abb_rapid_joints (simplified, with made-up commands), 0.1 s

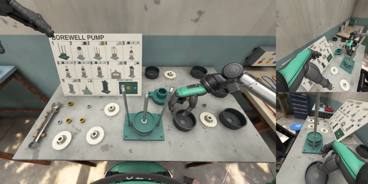R joints 26 63 -28 117 105 -76 -27, 338 -167 74, -41 16 -90, 35 94 1, 26, tips 15 26 124, 24 67 126, 6 67 125, -10 40 66, -21 39 59. L joints 57 77 -19 101 124 -89 7, 406 289 342, -31 -46 -84, -83 55 0, 96, tips 15 12 123, 21 -106 124, 4 -106 125, -13 -107 122, -28 -104 102. Torso joints 262. Base. Head 0 45. Camera 126 0 470, 63 0 -78, 0 -100 0
T_ROB_R: MoveAbsJ [26.3,63.0,-27.7,117.2,105.0,-76.4,-26.5], v10, fine, tool0;
T_ROB_R: g_MoveTo 25.7;
T_ROB_R: Set_thumb [15.2,26.2,124.2];
T_ROB_R: Set_index [23.7,67.0,125.5];
T_ROB_R: Set_middle [6.0,66.8,125.4];
T_ROB_R: Set_ring [-9.8,40.0,66.2];
T_ROB_R: Set_little [-20.8,39.1,59.5];
T_ROB_L: MoveAbsJ [57.5,77.4,-19.5,101.3,123.6,-89.0,6.9], v10, fine, tool0;
T_ROB_L: g_MoveTo 96.0;
T_ROB_L: Set_thumb [15.1,12.0,123.1];
T_ROB_L: Set_index [21.1,-105.7,124.2];
T_ROB_L: Set_middle [4.0,-106.2,125.3];
T_ROB_L: Set_ring [-12.5,-106.9,121.5];
T_ROB_L: Set_little [-28.1,-104.4,102.2];
Set_torso [262.3];
Set_base [0.0,0.0,0.0];
Set_head [0.1,45.0];

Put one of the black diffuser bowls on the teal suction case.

T_ROB_R: MoveAbsJ [26.7,62.5,-28.2,116.9,104.6,-76.8,-26.5], v20, fine, tool0;
T_ROB_R: g_MoveTo 25.9;
T_ROB_R: Set_thumb [15.3,25.6,124.6];
T_ROB_R: Set_index [23.8,66.8,125.7];
T_ROB_R: Set_middle [6.0,67.0,125.4];
T_ROB_R: Set_ring [-10.2,40.1,66.6];
T_ROB_R: Set_little [-20.3,38.9,59.5];
Set_base [0.2,0.1,0.0];
Set_head [0.0,44.9];
